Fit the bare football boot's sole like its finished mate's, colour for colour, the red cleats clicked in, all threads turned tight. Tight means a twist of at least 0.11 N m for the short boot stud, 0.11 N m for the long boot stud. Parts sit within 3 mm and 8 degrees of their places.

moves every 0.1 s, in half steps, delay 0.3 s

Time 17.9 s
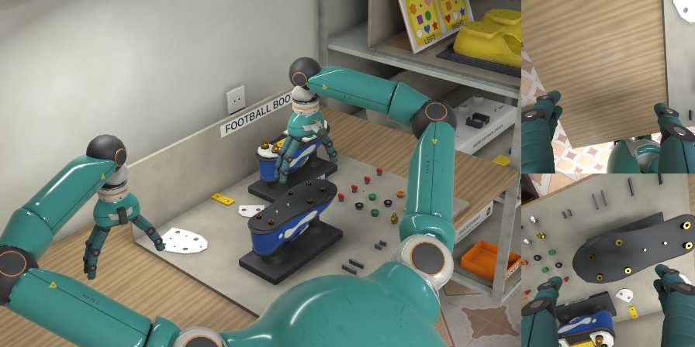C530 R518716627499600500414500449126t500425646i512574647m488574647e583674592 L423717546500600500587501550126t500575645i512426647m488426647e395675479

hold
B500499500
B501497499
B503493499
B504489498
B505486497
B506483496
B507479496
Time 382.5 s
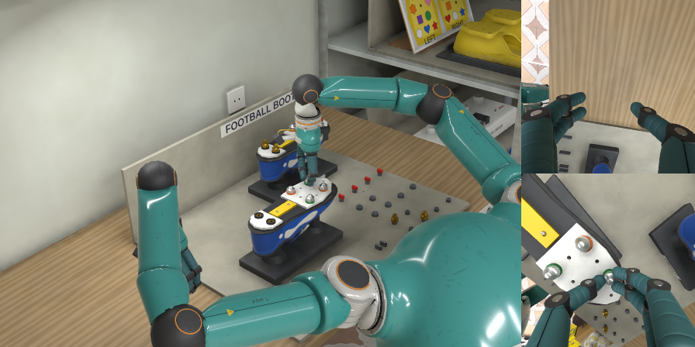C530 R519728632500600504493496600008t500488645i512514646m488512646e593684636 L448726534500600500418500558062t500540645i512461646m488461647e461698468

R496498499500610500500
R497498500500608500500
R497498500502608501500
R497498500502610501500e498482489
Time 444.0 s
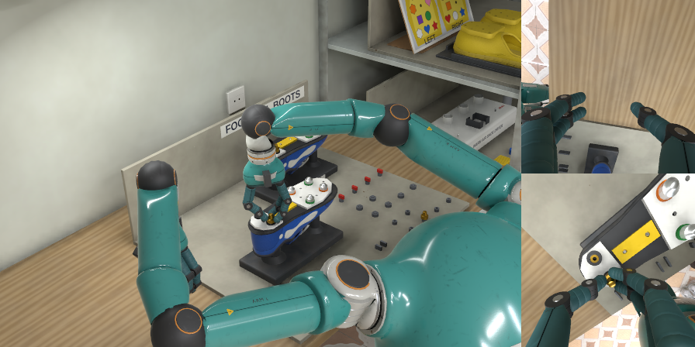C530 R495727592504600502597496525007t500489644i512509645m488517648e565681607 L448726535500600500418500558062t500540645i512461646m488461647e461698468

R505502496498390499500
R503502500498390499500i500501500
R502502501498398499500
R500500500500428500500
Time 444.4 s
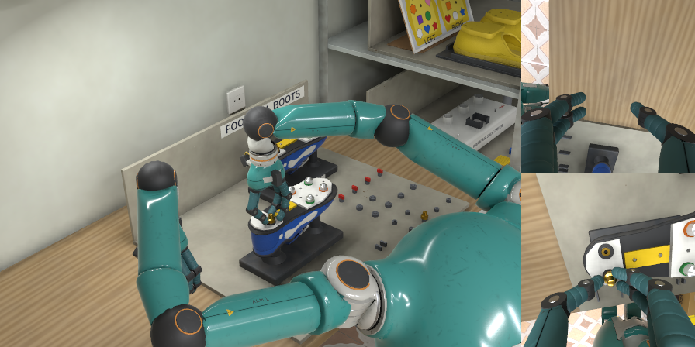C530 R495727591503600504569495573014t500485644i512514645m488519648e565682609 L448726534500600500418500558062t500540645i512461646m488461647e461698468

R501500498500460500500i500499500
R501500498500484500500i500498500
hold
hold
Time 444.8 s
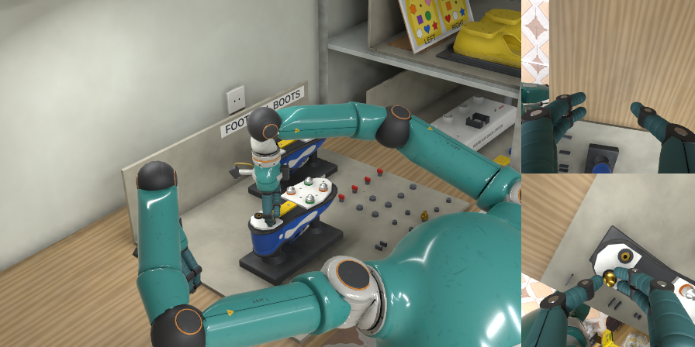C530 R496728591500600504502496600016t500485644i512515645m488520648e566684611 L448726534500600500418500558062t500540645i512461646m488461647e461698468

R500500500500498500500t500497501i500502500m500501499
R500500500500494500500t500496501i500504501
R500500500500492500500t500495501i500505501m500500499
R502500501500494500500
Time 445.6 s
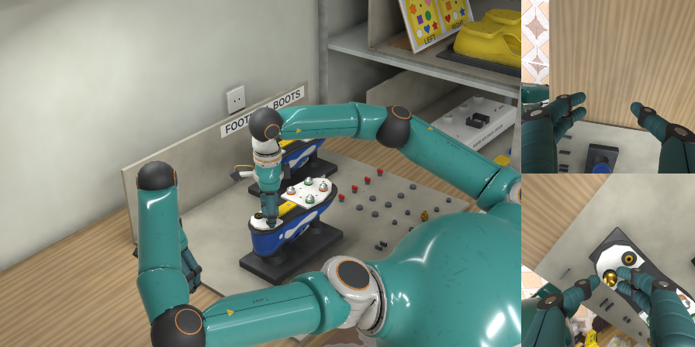C530 R496728591500600504493496600024t500479645i512520646m488520646e566684612 L448726534500600500418500558062t500540645i512461646m488461647e461698468

R502500501
Rt500505500i500496500
R502500501500502500500t500505500i500496500m500495500
Rt500505500i500496500m500495500
Rt500499500i500501500m500495500
R500500500500502500500t500501500i500499500m500499500
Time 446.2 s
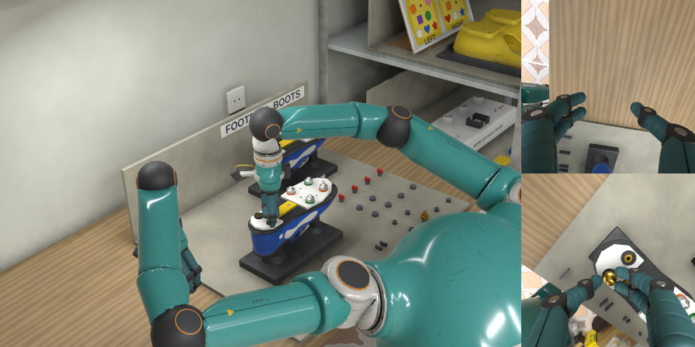C530 R496728591500600504493496600014t500485645i512516646m488515646e566684612 L448726534500600500418500558062t500540645i512461646m488461647e461698468

Rt500509496i500493497m500495497
Rt500516493i500488496m500491496
R500502500500504500500t500514494i500490496
R500500500500526500500t500514494i500488496m500492497e501492496
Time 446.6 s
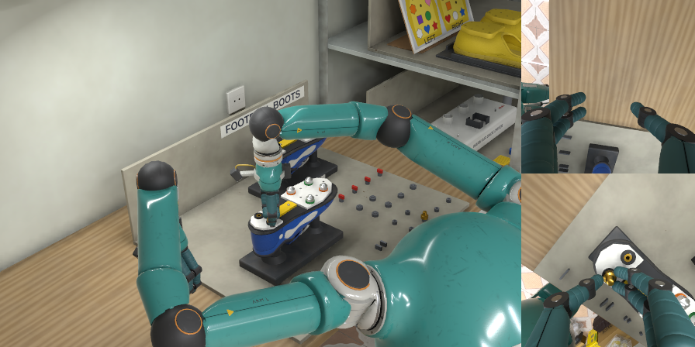C530 R496727591500600504494496600012t500485646i512516647m488513647e566684612 L448726534500600500418500558062t500540645i512461646m488461647e461698468

R500500500500548500500
R500500500500556500500t500515493i500487495m500492497
R500500500500556500500
R500502500500546500500t500517492i500486494m500490496
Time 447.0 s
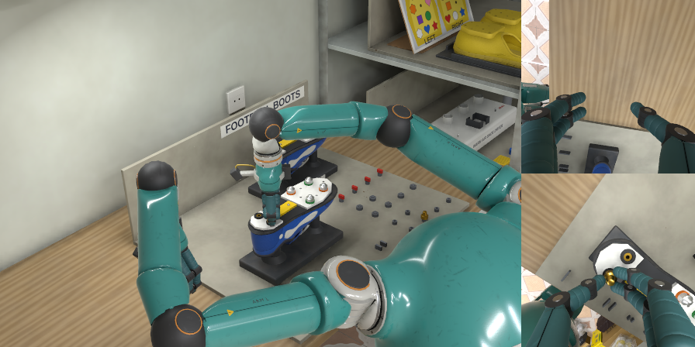C530 R496727591500600504508496600007t500488645i512514646m488510645e566683611 L448726534500600500418500558062t500540645i512461646m488461647e461698468

R500502500500532500500t500518490i500484493m500491496
R502502501500516500500t500518490
R502504501500506500500t500518491m500491496
hold
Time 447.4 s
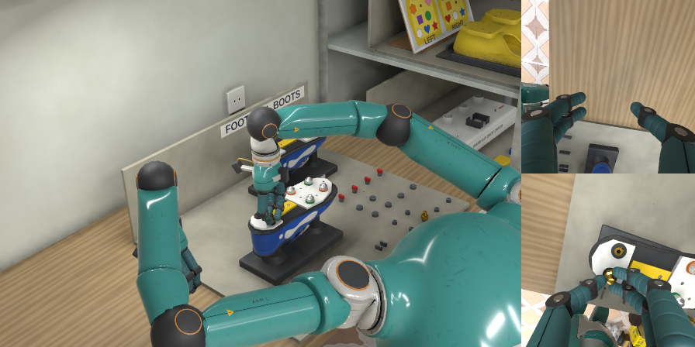C530 R496727591502600504543496590004t500489644i512514646m488508645e566682610 L448726534500600500418500558062t500540645i512461646m488461647e461698468

hold
R502504501501498498500t500509496i500492497m500495498
R503504500501496498500t500500499i500499500m500499500
R504504501500488500500t500499500i500501500m500502500
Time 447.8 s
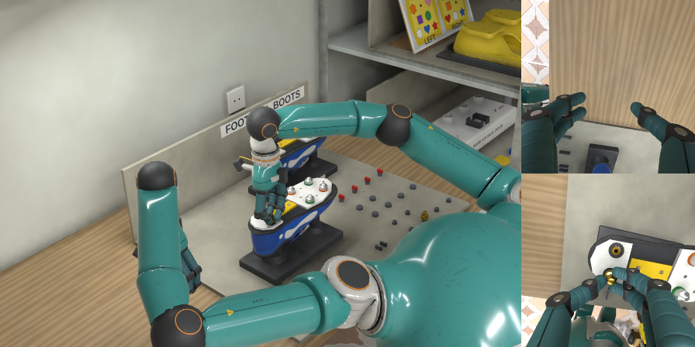C530 R496727591502600504547496588004t500490644i512513646m488509645e566682610 L448726534500600500418500558062t500540645i512461646m488461647e461698468

R504504501498474499500t500498500i500503500m500503500
R503504502498442499500t500497500i500504500m500505500
R503504502500410500500
R502502504500396500500t500498500i500503500m500504501
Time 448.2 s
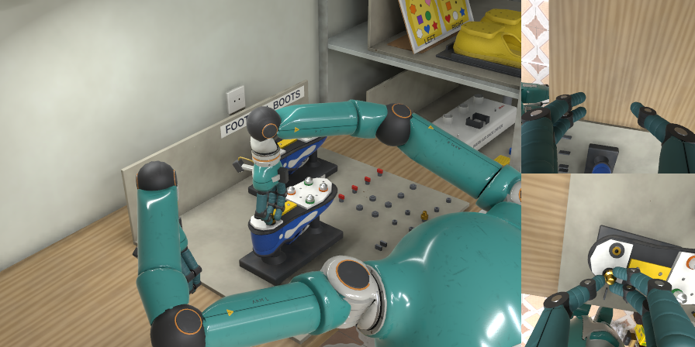C530 R496727591501600504541496591007t500487644i512515646m488509645e566682610 L448726534500600500418500558062t500540645i512461646m488461647e461698468

R500500503498394499500i500500499
R500500503500394500500i500498500m500501500
R500500503500400500500i500498500
R502502501500428500500t500499500m500502500
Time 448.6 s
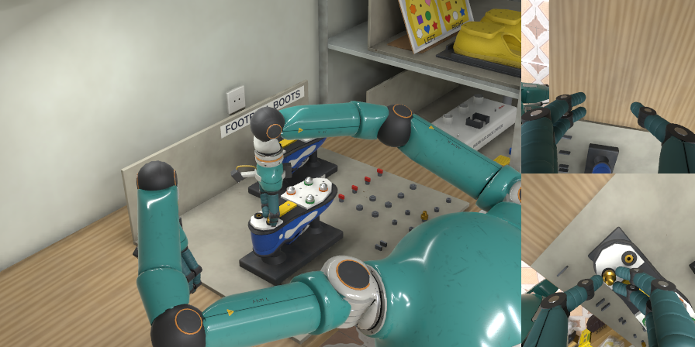C530 R497728592499600504467496594015t500484645i512519646m488514645e567685613 L448726534500600500418500558062t500540645i512461646m488461647e461698468

R500500500500460500500
R500500500500484500500t500498500i500501500
Ri500501501m500502501
Rt500498501m500502501
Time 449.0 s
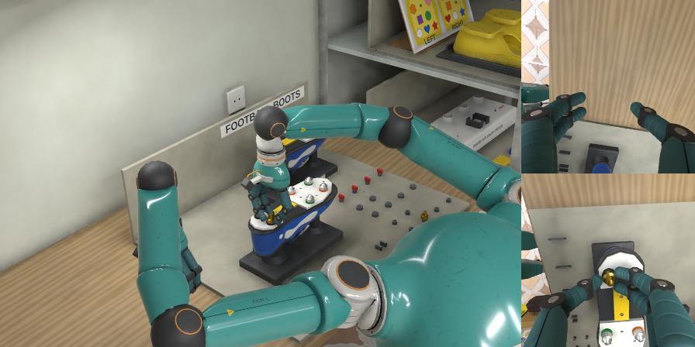C530 R497728592496600503425495565015t500483645i512517646m488515645e567687615 L448726534500600500418500558062t500540645i512461646m488461647e461698468

Ri500501501
hold
Rm500501500
Rt500504500i500495500m500496500
Rt500505500i500494500
R501500498t500505500i500494500m500496500
Rt500505500i500499499m500495500
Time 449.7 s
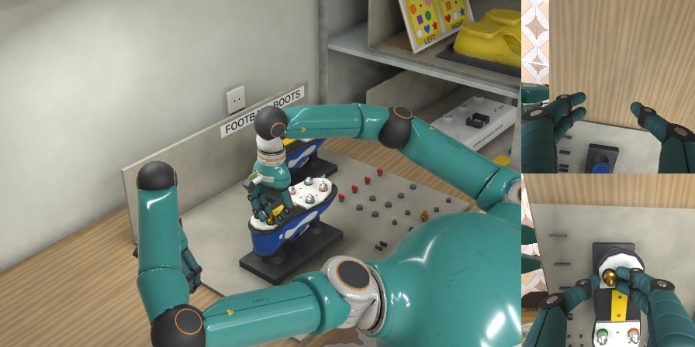C530 R497728592496600503422496563019t500482646i512517647m488517646e567687616 L448726534500600500418500558062t500540645i512461646m488461647e461698468

R501500498500502500500t500505500
Rt500500499i500499499m500498500
Rt500507496i500491497m500495497
Rt500515493i500485495m500489495
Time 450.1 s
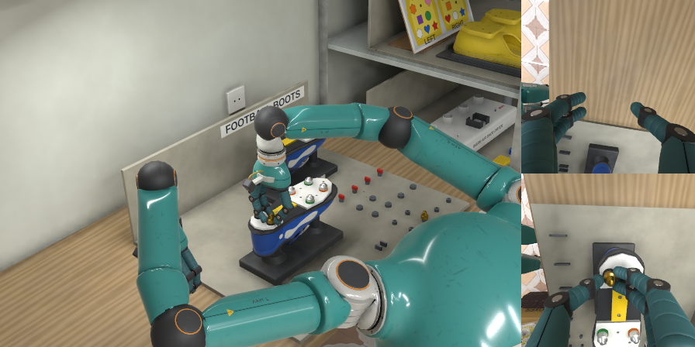C530 R497728592496600503423496563011t500487646i512516647m488513647e568687616 L448726534500600500418500558062t500540645i512461646m488461647e461698468

R500500500500502500500i500485495
hold
R500498500500506500500
R500498500500526500500t500514493i500485494m500490496
R501498498500546500500t500515493
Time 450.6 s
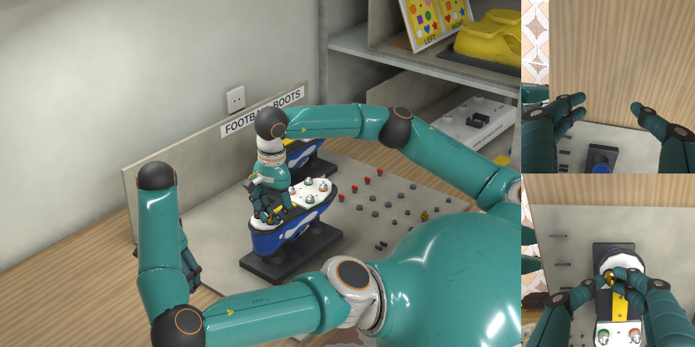C530 R497728592496600503423496564007t500488645i512514647m488511646e568687616 L448726534500600500418500558062t500540645i512461646m488461647e461698468

R501498498500556500500t500516493i500485494m500489496
R501498498500556500500t500518491i500483493m500488495e497486490
R503498500501546498500t500519490i500482492m500486494
R504498501501534498500m500485493
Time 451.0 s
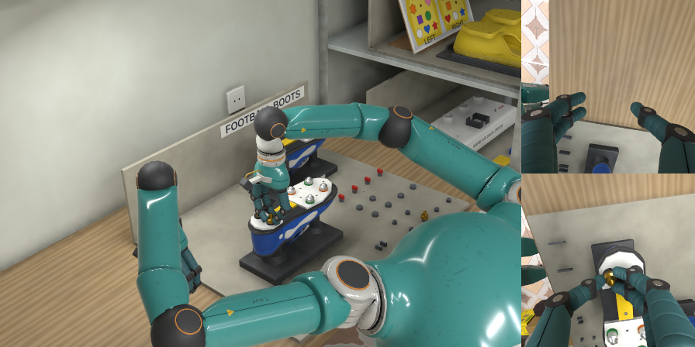C530 R497728592497600503440496580007t500488645i512514647m488511646e567686615 L448726534500600500418500558062t500540645i512461646m488461647e461698468

R504498501500518500500i500484493m500484493
R506498502
hold
R506498502500502497500
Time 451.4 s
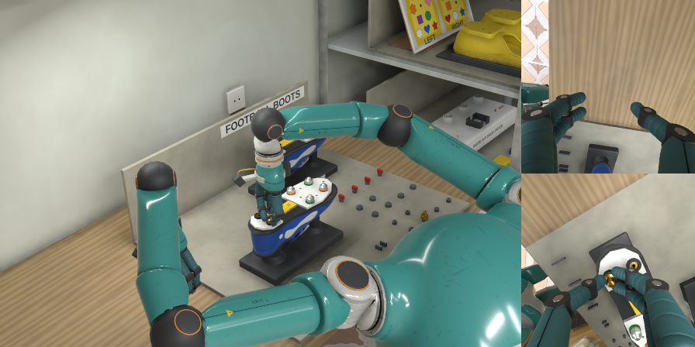C530 R496728591498600504465495593007t500489645i512512647m488513646e567685613 L448726534501600500418500558062t500540645i512461646m488461647e461698468

hold
hold
Rt500509496i500492497m500491497
R506500502501498498500t500501500i500500499m500499500
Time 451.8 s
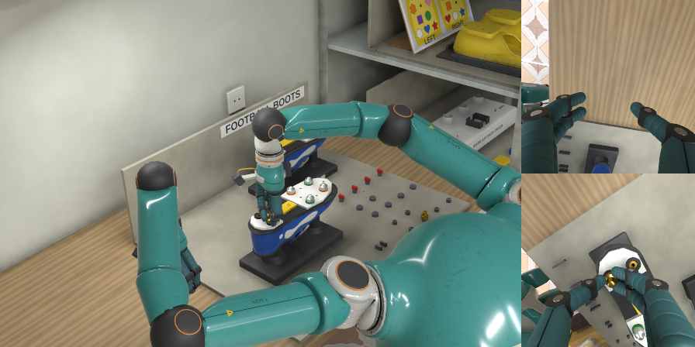C530 R496728591498600504467496594007t500489645i512512647m488513646e567685614 L448726534501600500418500558062t500540645i512461646m488461647e461698468

R505500504501490498500t500498500i500502500m500501500
R502500504500486497500t500497500i500503500m500502500
R500500503500486497500t500497500i500503500m500504500
R498500499501488498500t500493500i500507500m500508500
R498500499500494500500t500491500
